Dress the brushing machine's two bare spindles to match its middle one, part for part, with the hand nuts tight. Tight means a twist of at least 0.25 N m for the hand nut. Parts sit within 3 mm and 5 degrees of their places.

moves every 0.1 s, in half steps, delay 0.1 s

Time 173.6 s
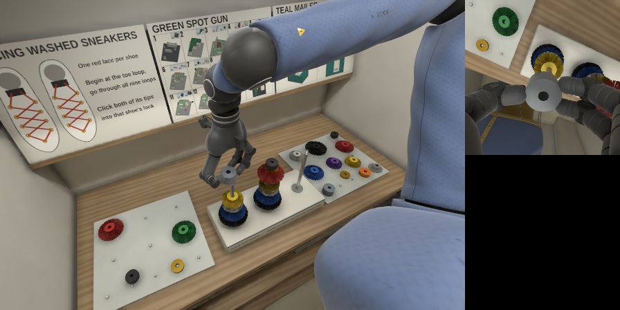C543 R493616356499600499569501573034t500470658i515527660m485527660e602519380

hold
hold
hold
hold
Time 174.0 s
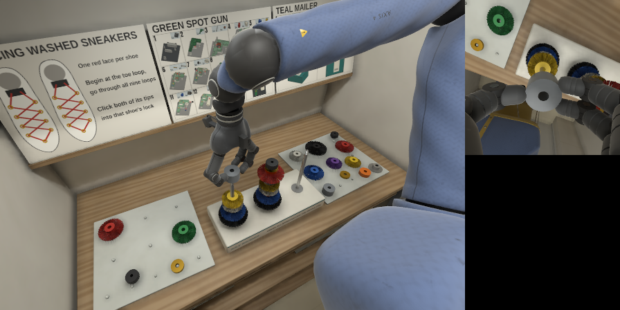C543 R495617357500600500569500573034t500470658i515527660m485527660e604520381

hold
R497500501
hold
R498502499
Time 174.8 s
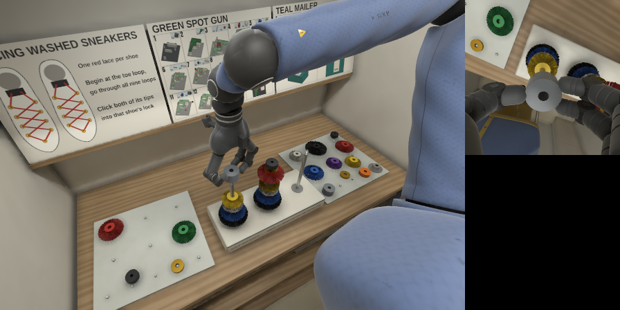C543 R495617357500600500569500573034t500470658i515527660m485527660e604520381

R498518496499500497500
R501524498
R501530498
R501534498
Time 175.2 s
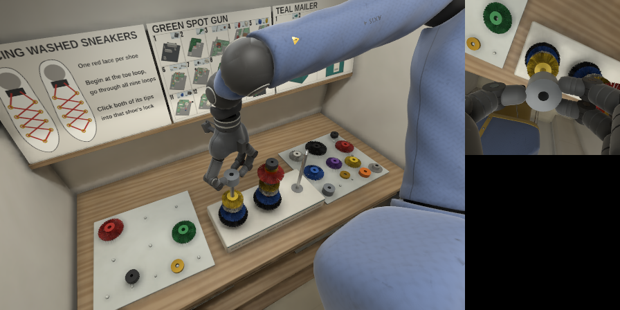C543 R495622357502600499569499573034t500470658i515527660m485527660e602520382

R499542497
R499548497e492518518
R500550500e490518517
R501546498e489518519
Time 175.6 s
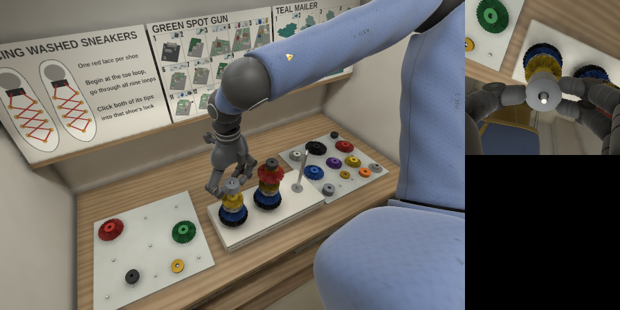C543 R494631357502600499569499573034t500470658i515527660m485527660e599524386

R499536497e493514517
R499524497
R501512498
hold
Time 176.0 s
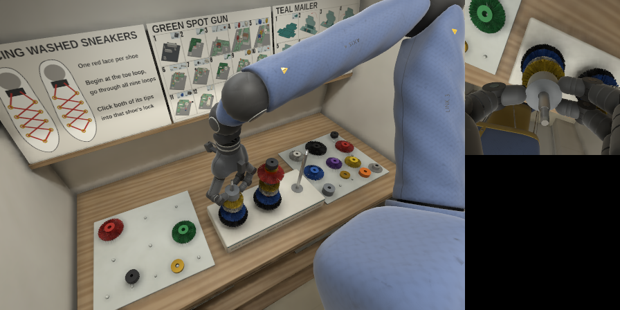C543 R494638357502600499569499573034t500470658i515527660m485527660e597527389

hold
hold
R500498500t500503499i500497499m500497499
R500496500t500500499i500499500m500499500
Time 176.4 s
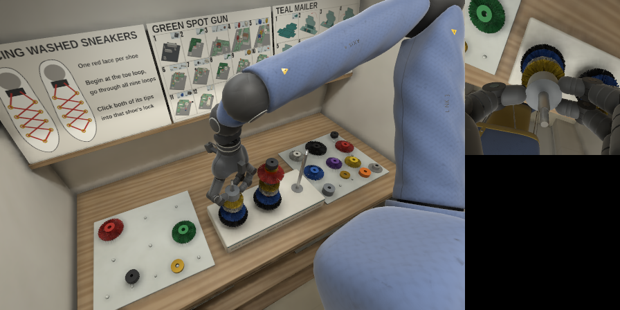C543 R495638357502600499569500573034t500470658i515527660m485527660e597527389

Rt500498500i500502500m500502500
Rt500497500i500503500m500503500
Rt500496500i500504500m500504500
Rt500494502i500507501m500507501
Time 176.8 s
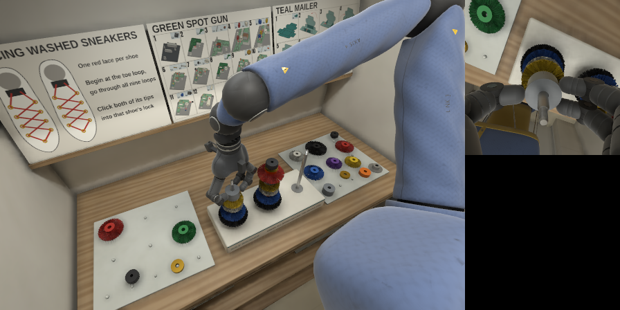C543 R495637357502600499569500573039t500467658i515529660m485529660e598527389

Rt500496502
R499496497t500502500i500498500m500498500
R497478498t500505499i500496499m500497499
R491454500
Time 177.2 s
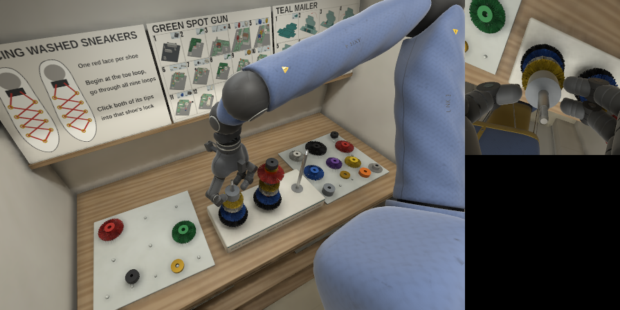C543 R495637357502600499569500573046t500465660i515533661m485533661e598527389

R477434503t500503499i500497499m500497499e496468470
R458426506t500502499i500499499m500498499e479460463
R432436510t500504498i500498499m500497499
R412456513t500501500i500499500m500499500
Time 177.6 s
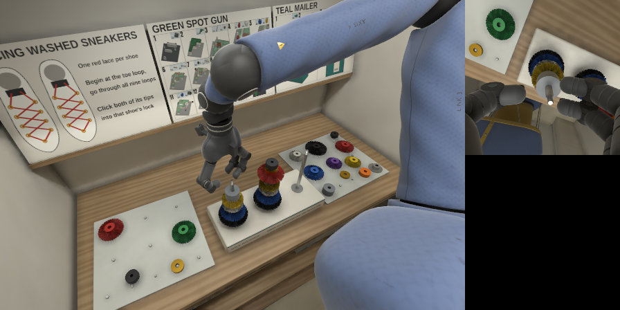C543 R488622358501600499569500573038t500469658i515529659m485529660e597521383

R399482512t500502500i500498500m500498500
R396504510502500501500t500499501i500500501m500501501
R398524506e402502495
R401536504e402510498
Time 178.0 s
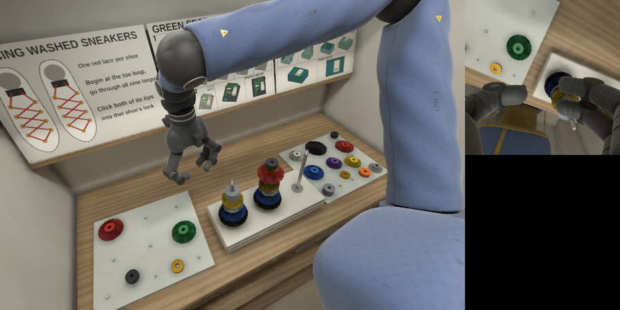C543 R466619360502600499569499573036t500470658i515528660m485528660e577517380

R405546501e404518503
R408554501e407526505
R410558497e410530504
R412562494e412534505
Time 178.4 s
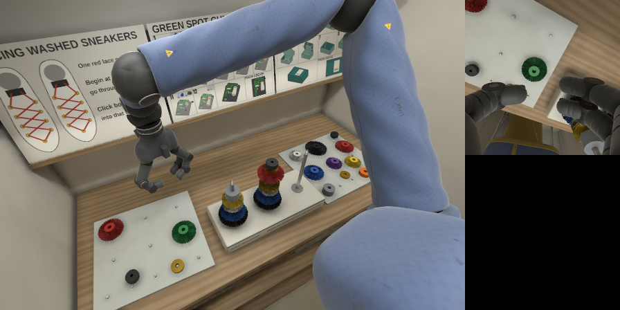C543 R446629360502600499569499573037t500470659i515529660m485529660e555521379

R417566492502500504500e415536505
R421570490e416540503
R422572488e418544499
R421574485
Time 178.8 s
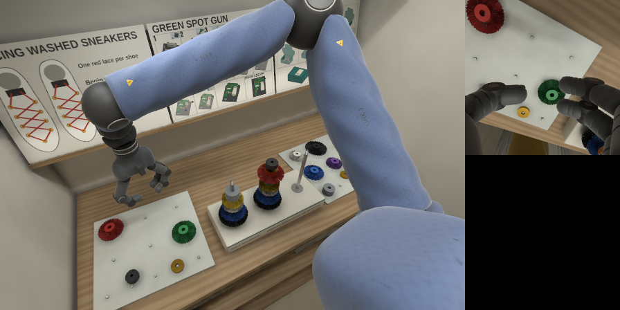C543 R427643358502600499569499573037t500470659i515529660m485529660e535528378

R422572484
R422570484
R422570484
R420566483
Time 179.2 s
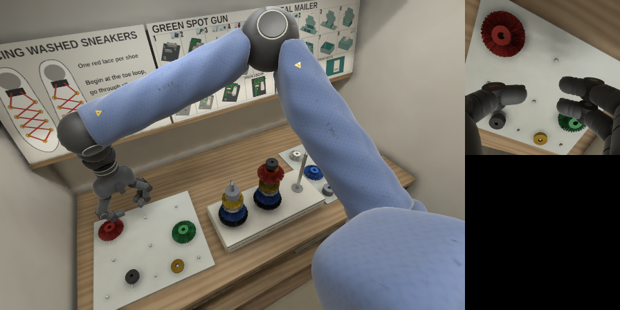C543 R410658355502600499569499573037t500470659i515529660m485529660e516538376

R417558485502500504500
R420548487
R432532489
R448520494
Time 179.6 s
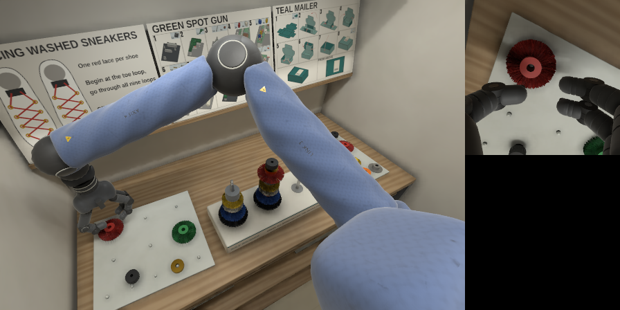C543 R393669352501600500569499573037t500470659i515529660m485529660e499549370

R473510499
R494504499
hold
hold
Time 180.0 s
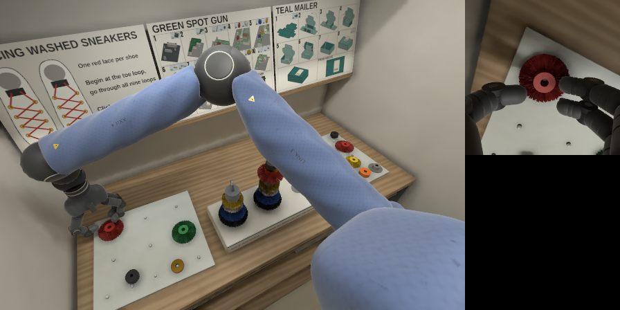C543 R387671351501600500569500573037t500470659i515529660m485529660e493552366

hold
hold
R504498500
hold
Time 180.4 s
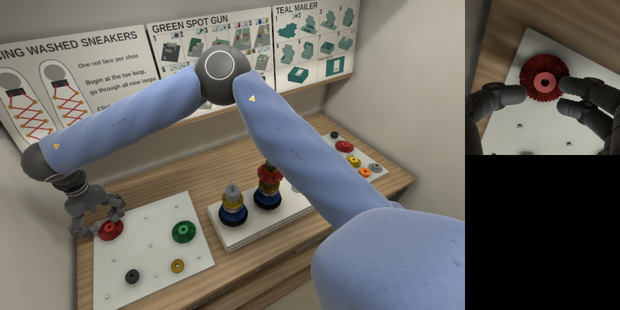C543 R387671351500600500569500573037t500470659i515529660m485529660e493552366

R504498500
hold
hold
hold
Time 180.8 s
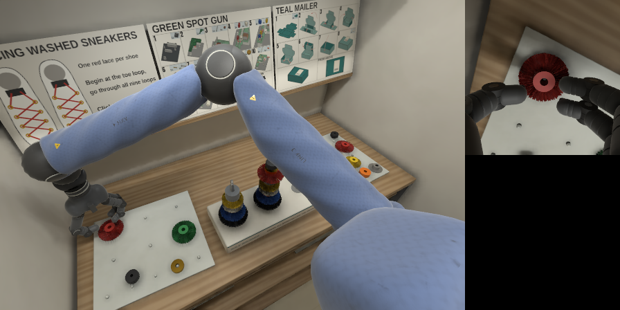C543 R387671351500600500569500573037t500470659i515529660m485529660e493552367

R502514501
R501530503
R501536503
R502532501
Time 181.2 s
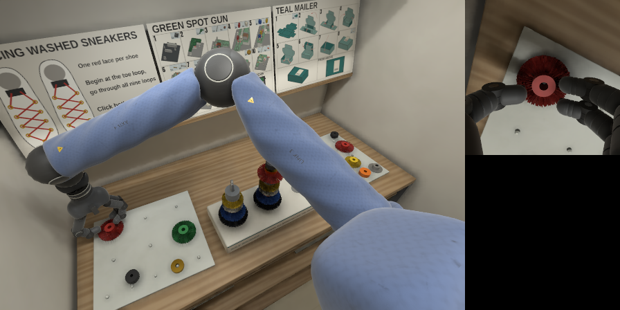C543 R387675352500600500569500573037t500470659i515529660m485529660e493554367

R503524499
R503516499
hold
hold
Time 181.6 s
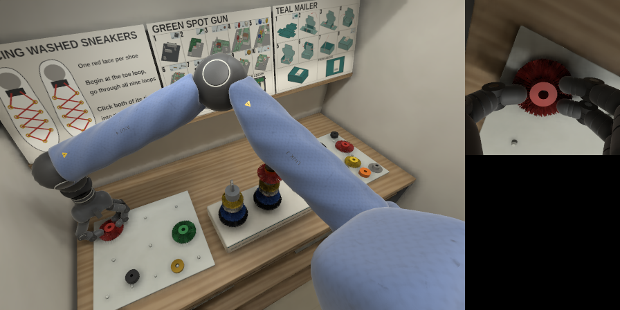C543 R387680352500600500569500572037t500470658i515529660m485529660e491557369

R503500499
hold
Rt500504500i500496500m500496500
Rt500505500i500495500m500495500
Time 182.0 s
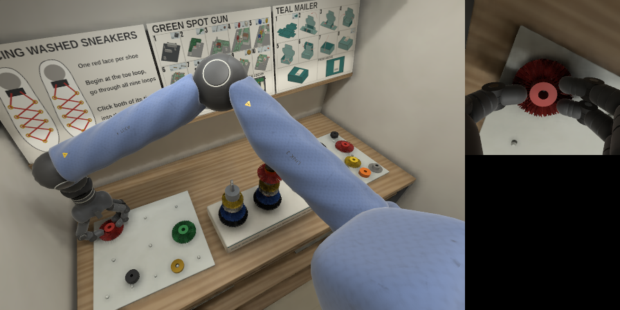C543 R387680352500600500569500573037t500470659i515529660m485529660e491557369

Ri500495500m500495500
Rt500503500i500495500m500495500
Rt500502500i500495500m500495500
Rt500502500i500495500m500495500
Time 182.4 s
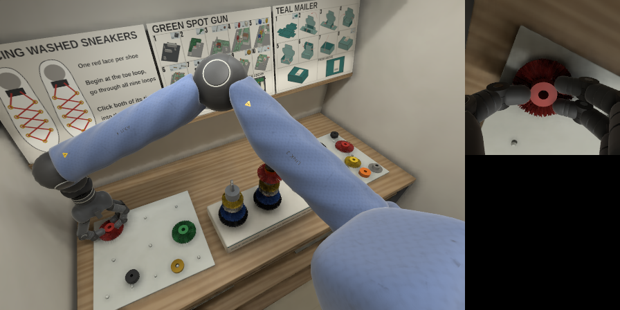C543 R387680352500600500569500573026t500475659i515523660m485523660e491557369

Rt500498500i500495500m500500499
Rt500500499i500499499m500499499
Rt500502499i500499499m500497499
Rt500505498i500498498m500496499
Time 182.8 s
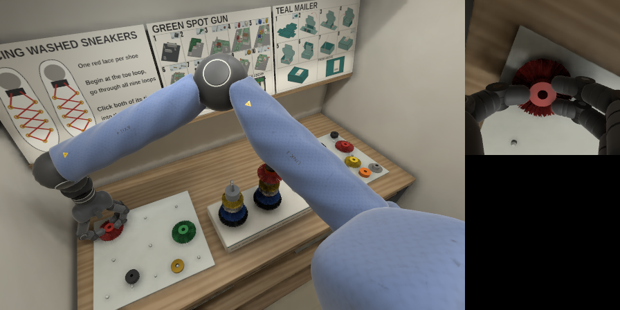C543 R387680352500600500569500573024t500474658i515520660m485522660e491557369

hold
Ri500497499m500496499
Rt500504499i500496499
hold
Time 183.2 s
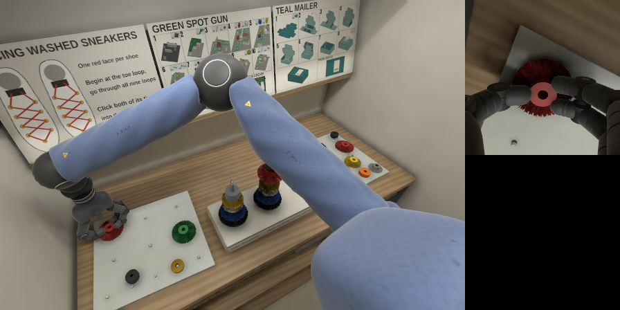C543 R387680352500600500569500573023t500475658i515520660m485521660e491557369

hold
R505482498
R510462499
R521440500e530456496
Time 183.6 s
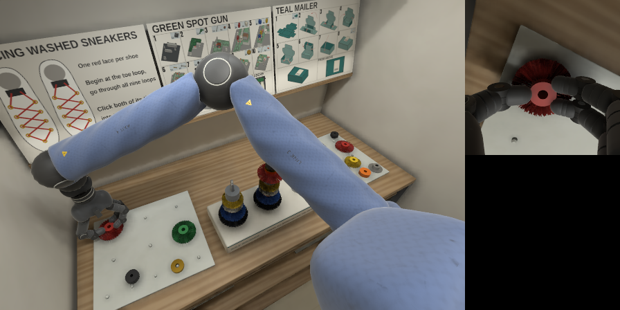C543 R388677352500600500569500573022t500476658i515520660m485521660e492556369

R536426502
R554420503
R565422502
R574424503t500505498i500496498m500495498
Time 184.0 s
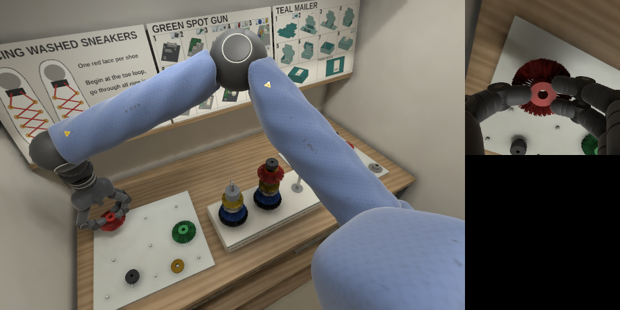C543 R396662352500600501569500572022t500476658i515520660m485521660e501546369

R579428503498500499500i500495498
R583432503t500506498
R586436503
R589440502
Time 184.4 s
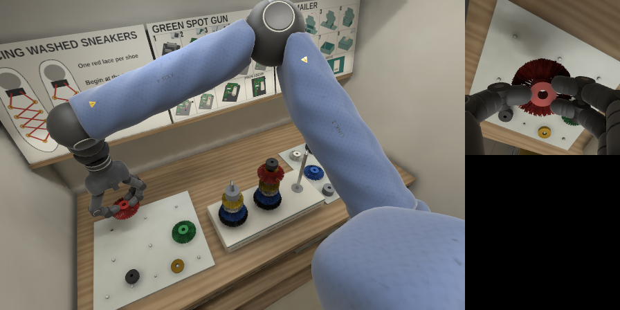C543 R413647353499600500569500573022t500476658i515520660m485521660e518534374

R589444502i500495497m500494497
R592446504e589462509
R595450503e591464506
R595452503e593468506
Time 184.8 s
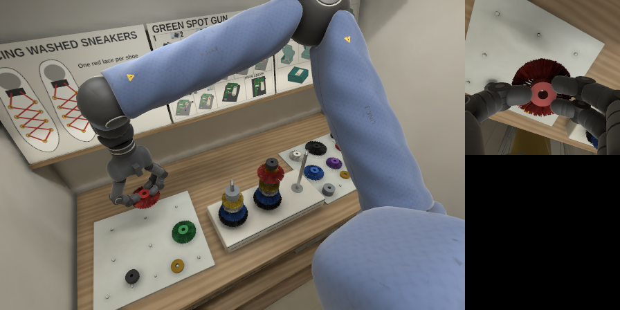C543 R432634354499600500569500573022t500476658i515520660m485521661e538526377

R595454503e593474506
R598458502e594478505
R598462502e597480504
R599464503e597484504
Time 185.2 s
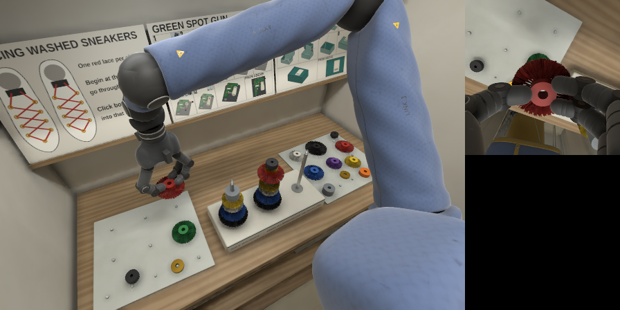C543 R453625355499600501569500573022t500476658i515520660m485521661e559520379

R600468501e598488502
R602474502e600494501
R602478502e601498500
R599486503e597504500
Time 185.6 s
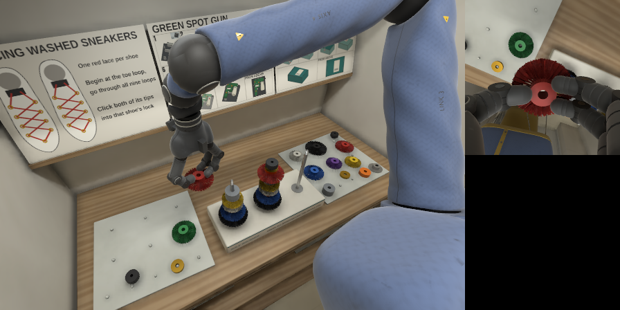C543 R474618357499600501569500573022t500476658i515520660m485521661e581518381

R593494502e590508500
R575502501e570510503
R555506501e549508502
R528508500e522504501
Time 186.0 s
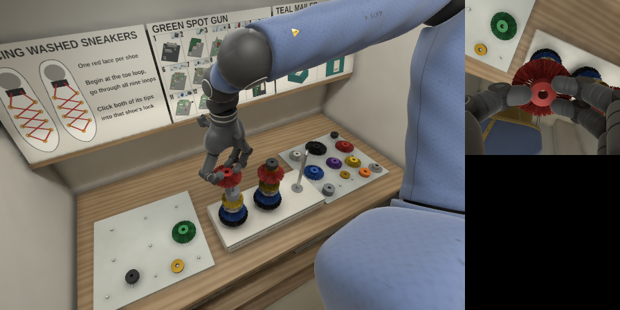C543 R493617357499600501569500573022t500476658i515520660m485521661e601520381

Rt500504498m500495497e504500500
R498500499498500499500t500503499i500496498m500495498
hold
Rm500496498
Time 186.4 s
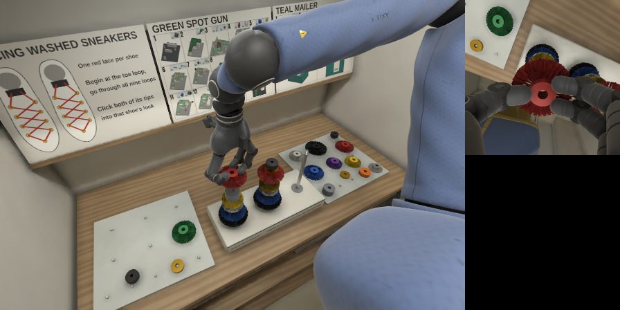C543 R495618358499600500569501573022t500476658i515520660m485521660e604521382

R497506498502500497500
R496510495504500493500
R496516495
R499522497
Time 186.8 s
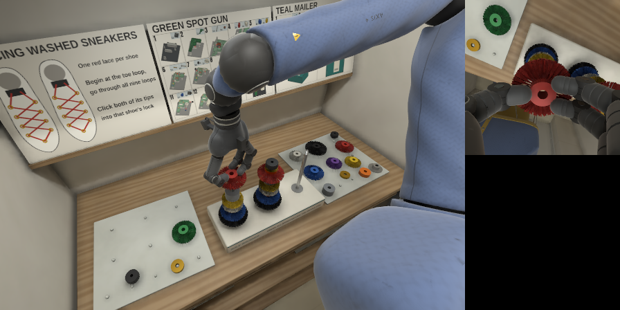C543 R494619357502600501569497573022t500476659i515520660m485521660e601520381

R502530501
R500536500
R498536499e493512512
R499534497e494510510
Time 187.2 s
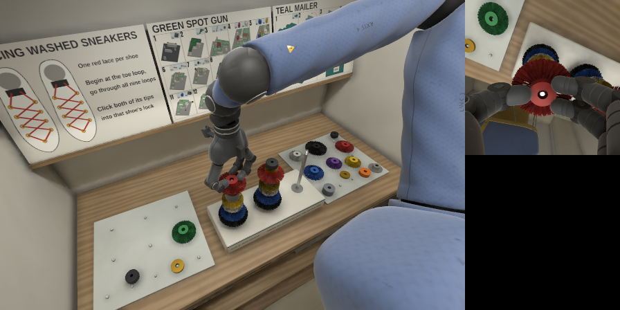C543 R494626357503600501569497573022t500476659i515520660m485521660e599522384

R501528498e496510511
R501522498e497508510
hold
hold
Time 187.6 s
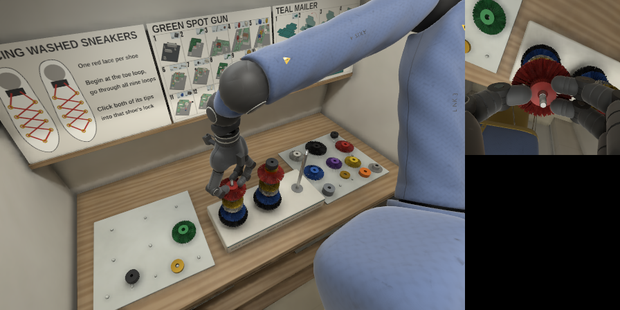C543 R494631357503600501569497572022t500476659i515520660m485521660e598524386

R498500499
hold
hold
hold
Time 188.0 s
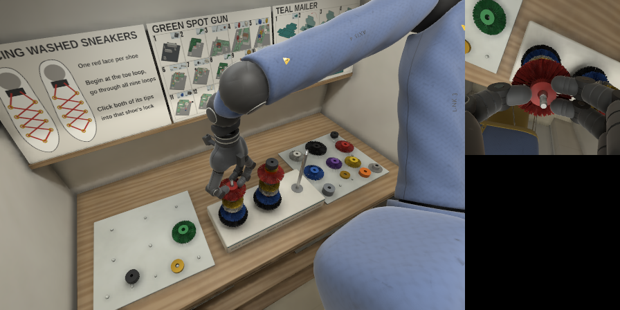C543 R494631357502600501569497573022t500476659i515520660m485521660e598524386

hold
R497502498
hold
hold
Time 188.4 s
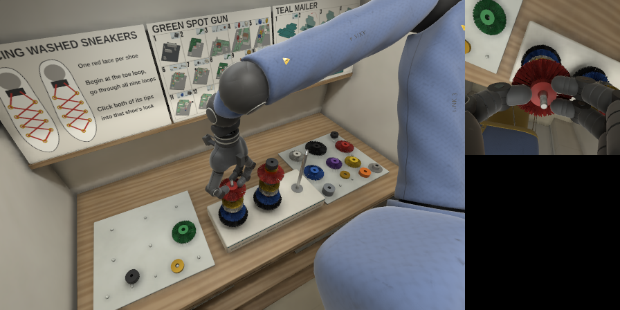C543 R494631357502600501569497573022t500476658i515520660m485521661e597524386

R498500499i500497498
R498498499t500501500i500499500m500499500
Rt500499500i500501500m500501500
Rt500498500i500502500m500502500
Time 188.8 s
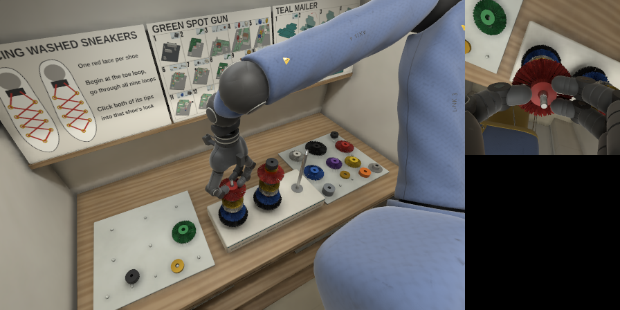C543 R494631357502600501569497573023t500476659i515520660m485522661e597524386

Rt500496500i500504500m500504500
Rt500495500i500505500m500505500
Rt500492500i500511500m500509499
Rt500494500
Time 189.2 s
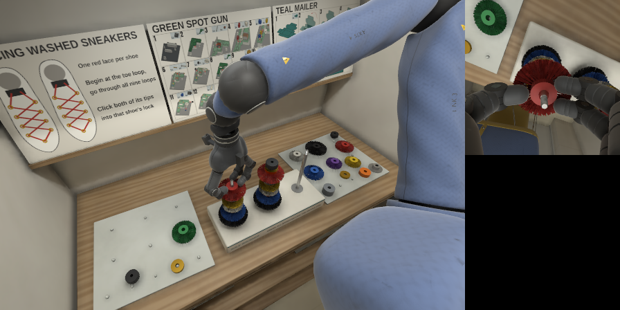C543 R494631357502600501569497573032t500471659i515524660m485526661e597524386

hold
hold
R485490510
R468480521
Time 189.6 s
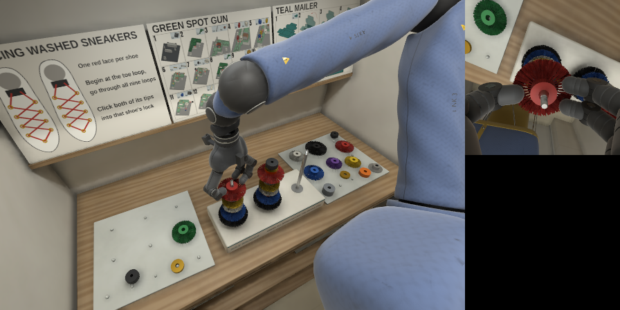C543 R494631357502600501569497573044t500466659i515532660m485532660e597524386

R440480526
R419488521
R410504497e409488490
R411520470502498501500e405492490
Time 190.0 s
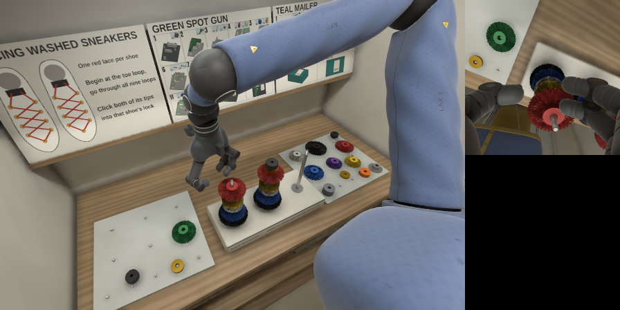C543 R479627362503600501569498573044t500466659i515533660m485532660e587522385

R422536447501494503500e410504497
R435546431499490502500e417512501
R451552424499488502500e426514502
R459558422500486504500e429518504
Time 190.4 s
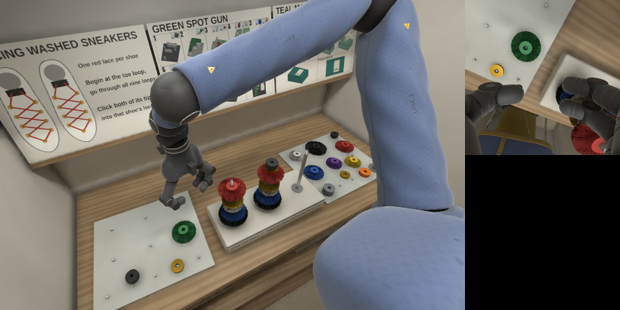C543 R464635350503600501565497576044t500466659i515533660m485532660e567522383

R465564420500486504500e431522505
R470568423498486503500e429526504
R474572428496486502500e430530506
R478576433498486503500e428534505
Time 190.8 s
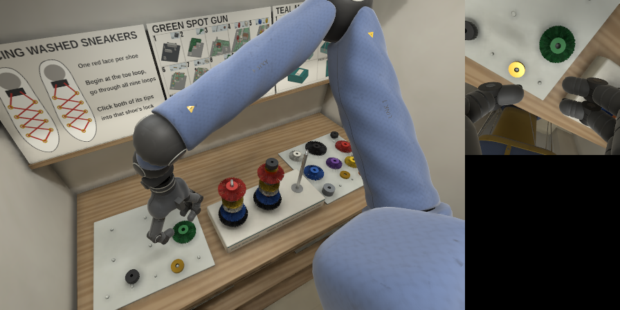C543 R457647335502600501558498582044t500466659i515533660m485532660e550526383

R482582442498488503500e430538506
R484582452498492503500e434540507
R488568468499496502500
R492552482499498502500
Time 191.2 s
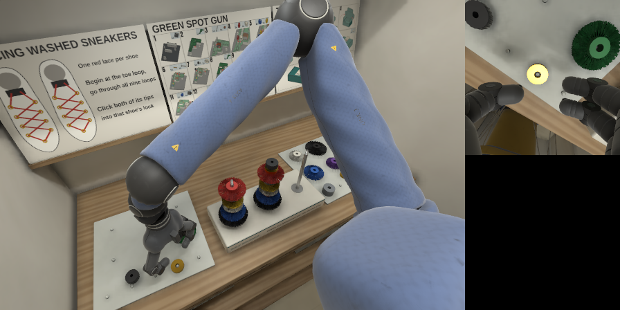C543 R452666322501600500550500586044t500466659i515533660m485532660e534533383

R498528492
hold
hold
R501500498
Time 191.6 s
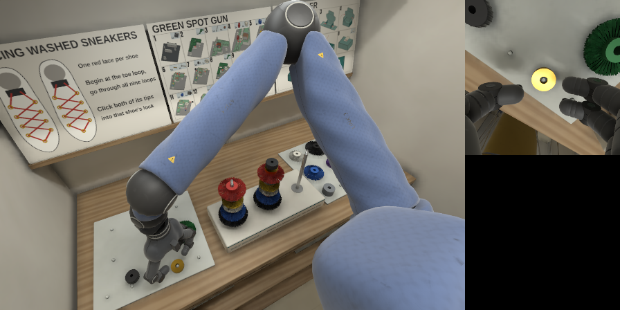C543 R451671320500600500550500587044t500466659i515533660m485532660e529537384

R501504498
R502522501
R503540502
R502546501
